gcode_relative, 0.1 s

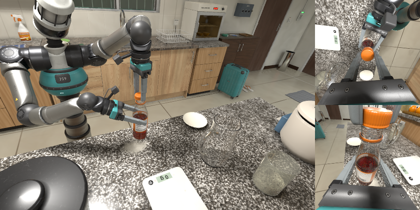R 441 294 142, 24 89 -39, 97 -26 0, 64. L 439 279 255, 1 0 -100, -98 -19 -1, 39. Camera 966 82 599, -73 39 -57, 42 90 8

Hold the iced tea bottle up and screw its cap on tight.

T1 G91 G1 X0.0 Y0.0 Z0.0 A0.0 B0.0 C0.0 S58.0
T2 G91 G1 X-0.2 Y0.4 Z-1.0 A0.0 B0.0 C3.5 S32.8
